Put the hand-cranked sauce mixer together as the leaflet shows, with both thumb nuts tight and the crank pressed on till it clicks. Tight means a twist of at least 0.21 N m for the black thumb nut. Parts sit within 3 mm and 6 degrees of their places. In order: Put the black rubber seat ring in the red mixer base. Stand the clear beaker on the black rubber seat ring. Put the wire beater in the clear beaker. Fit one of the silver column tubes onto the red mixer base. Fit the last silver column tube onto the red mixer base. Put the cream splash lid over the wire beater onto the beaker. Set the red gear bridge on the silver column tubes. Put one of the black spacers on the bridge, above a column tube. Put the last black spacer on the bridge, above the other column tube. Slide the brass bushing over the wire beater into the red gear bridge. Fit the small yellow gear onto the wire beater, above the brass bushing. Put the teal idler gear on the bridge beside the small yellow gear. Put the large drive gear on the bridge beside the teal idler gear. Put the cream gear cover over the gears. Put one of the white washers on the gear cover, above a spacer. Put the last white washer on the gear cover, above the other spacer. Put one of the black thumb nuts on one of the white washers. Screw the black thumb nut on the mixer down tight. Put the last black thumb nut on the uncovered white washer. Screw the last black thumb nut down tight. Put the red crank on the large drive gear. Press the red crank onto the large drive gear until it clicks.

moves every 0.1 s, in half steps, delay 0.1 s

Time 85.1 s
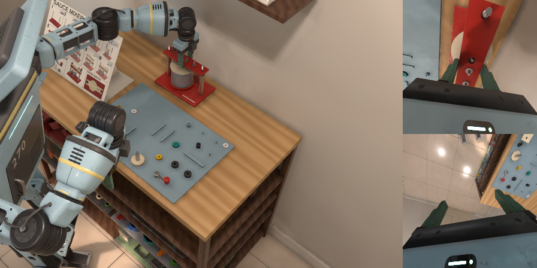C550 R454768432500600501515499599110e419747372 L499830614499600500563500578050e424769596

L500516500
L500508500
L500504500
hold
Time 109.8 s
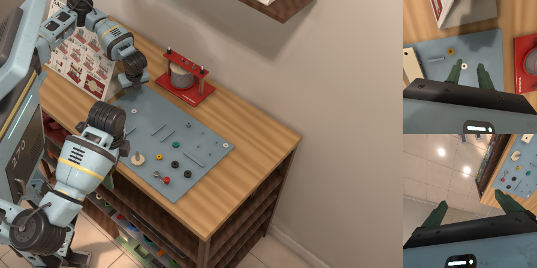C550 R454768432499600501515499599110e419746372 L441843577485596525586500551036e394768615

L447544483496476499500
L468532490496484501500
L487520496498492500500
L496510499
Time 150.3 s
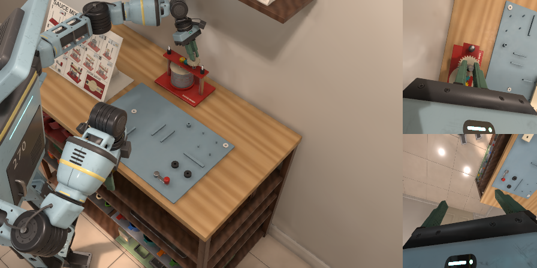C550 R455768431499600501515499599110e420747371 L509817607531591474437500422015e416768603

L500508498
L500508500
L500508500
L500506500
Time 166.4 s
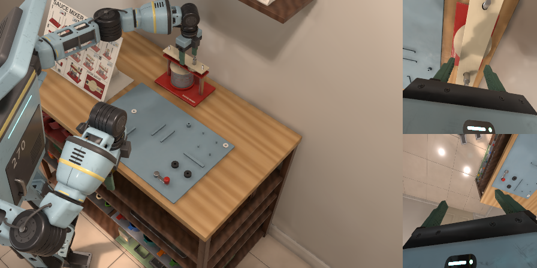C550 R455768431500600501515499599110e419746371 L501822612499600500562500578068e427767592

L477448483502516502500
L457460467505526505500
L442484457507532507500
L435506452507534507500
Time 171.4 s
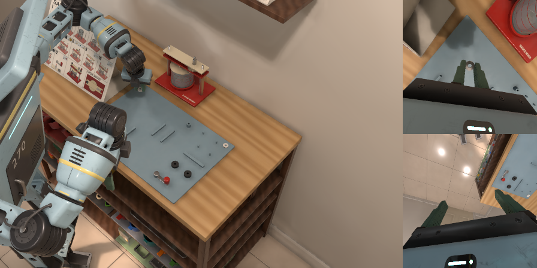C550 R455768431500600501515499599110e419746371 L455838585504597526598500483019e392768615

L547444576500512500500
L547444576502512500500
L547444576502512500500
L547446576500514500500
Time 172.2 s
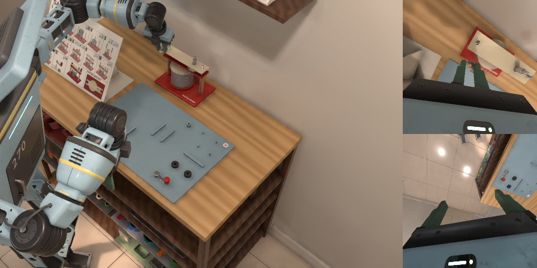C550 R455768431500600501515499599110e419746371 L476815619508597524593501464019e394765615

L521500536502508498500
L508514517
L505508505
hold
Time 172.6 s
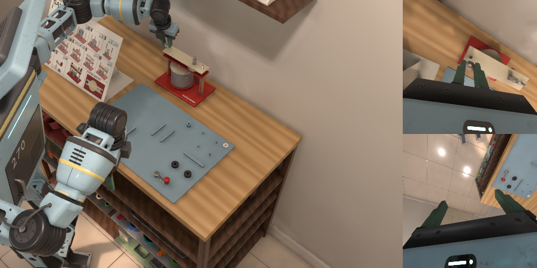C550 R455768431499600501515499599110e419746371 L479815626510597524592501460019e397764613

hold
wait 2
L506504513
L511508525
L509510519
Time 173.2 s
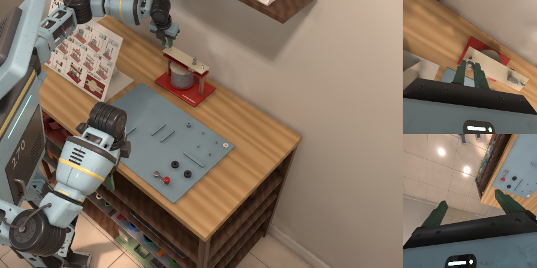C550 R455768431500600501515499599110e419746371 L480816627510597524592501460019e397765613

L503510510
L501510504
L500510500
L500510500
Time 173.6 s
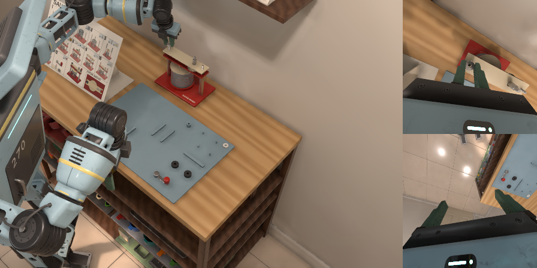C550 R455768431500600501515499599110e419746371 L481818629510597524592501460019e399765613

L500510500
hold
hold
hold
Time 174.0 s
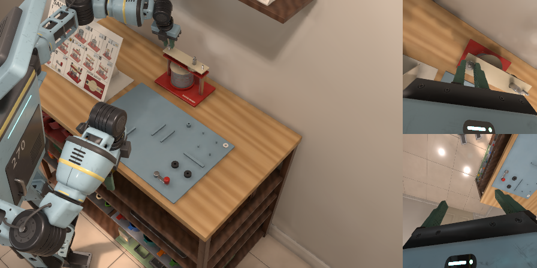C550 R455768431500600501515499599110e419746371 L481820629510597524592501460019e399765613

L500508500
L500516500
L500516500
L500510500
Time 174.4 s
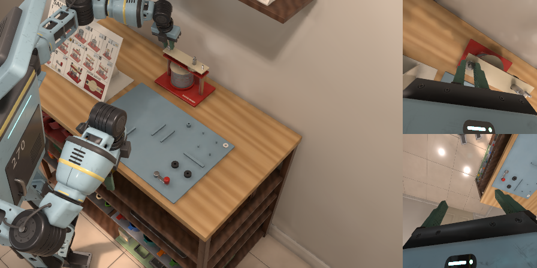C550 R455768431500600501515499599110e419746371 L481822629510597524592501460019e399766613

L500506500
hold
L500500500
hold
L500500500500500500517
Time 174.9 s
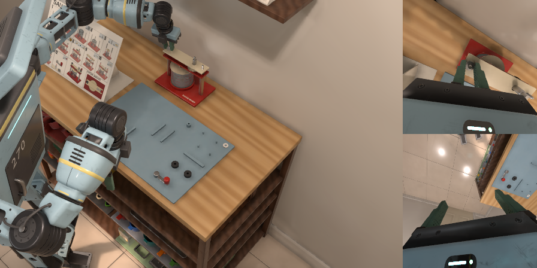C550 R455768431500600501515499599110e419746371 L481823629510597524592501460019e399766613

hold
hold
hold
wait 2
L500466500
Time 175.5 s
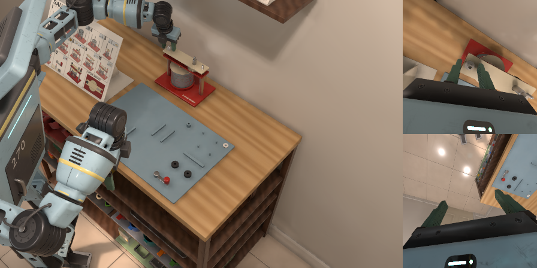C550 R455768431500600501515499599110e419746371 L481823629510597524592501460036e399766613

L503434494500502500500
L514432468500512500500
L526452438500522500500
L537482416500526500500
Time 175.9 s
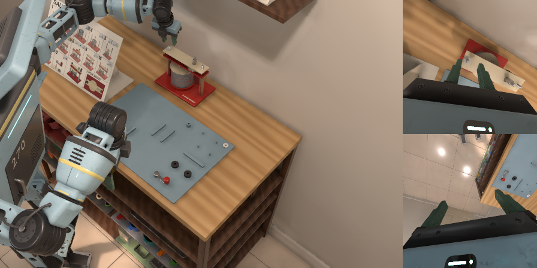C550 R455768431500600501515499599110e419746371 L482813626511597523590500456036e399764612

L540508410500524500500
L540526408500524500500e536498483
L536534410500522500500
L535542417500520500500
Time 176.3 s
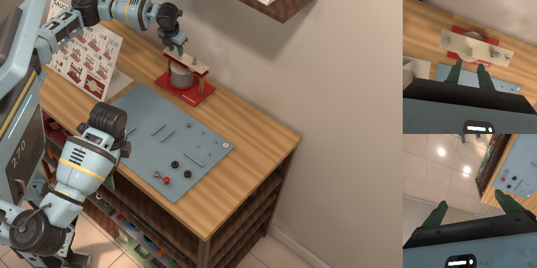C550 R455768431500600501515499599110e419746371 L491813607515597521580501440036e406764609

L535552419500520500500
L534558421500520500500
L534558421498520500500
L534558423498520500500
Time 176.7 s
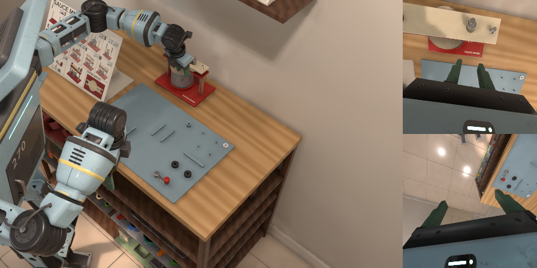C550 R455768431500600501515499599110e419746371 L498824589518597519570501428036e415767603

L534558421500520500500
L532558423500520498500
L532560423500520498500
L530562425500520500500
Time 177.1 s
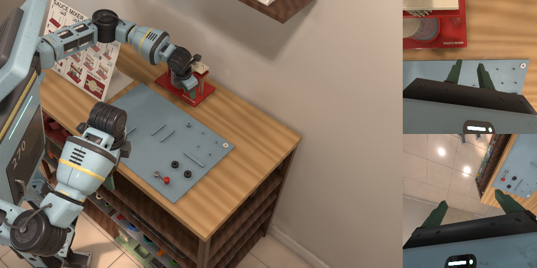C550 R455768431500600501515499599110e419746371 L505837571520597515558501419036e425772595

L529564429500522500500e537524449
L525560446500518498500e529520458
L517548463500514498500
L506530481
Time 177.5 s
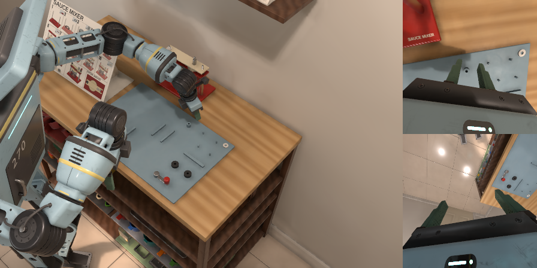C550 R455768431500600501515499599110e419746371 L512850557523597512545500411036e433778584

hold
L500498500
hold
B501499500
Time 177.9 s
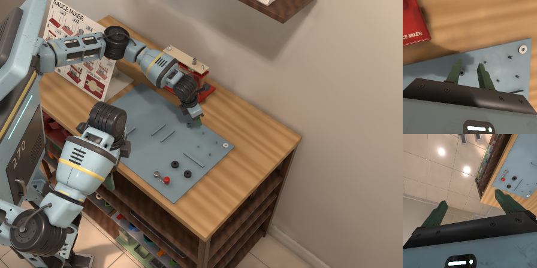C550 R455768431500600501515499599110e419746371 L513854554523597511542500409036e434779582

B508495500
B519488500
B532480500
B541474500
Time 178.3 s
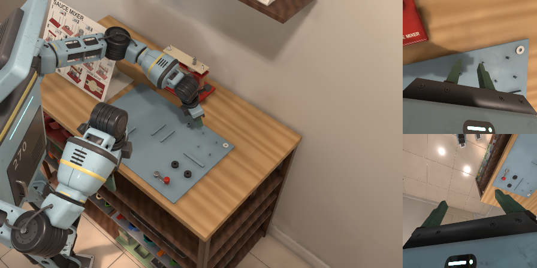C550 R457767429500600500515500599110e423746368 L515854552524597511542500409036e437779580

B546471500
B545471500
B540474500
B530481500
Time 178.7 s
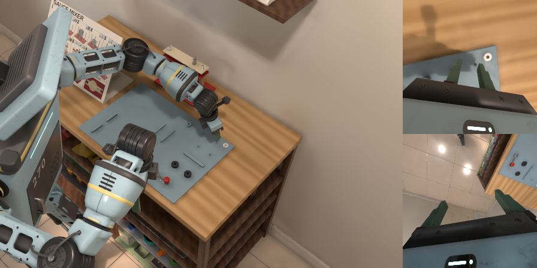C550 R478768411499600501515499599110e444746350 L536854534523597511542501409036e458779561

B518489499
hold
hold
hold
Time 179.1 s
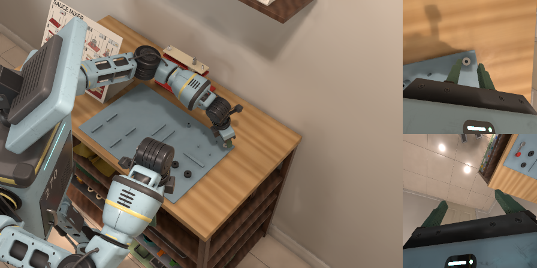C550 R485768405499600501515499599110e448746346 L542854529523597512542501409036e463779557

hold
hold
hold
hold
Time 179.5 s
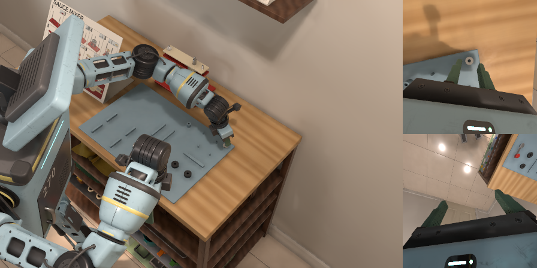C550 R483768406500600501515499599110e447746347 L541854530523597511542500409036e462780558

hold
hold
hold
hold
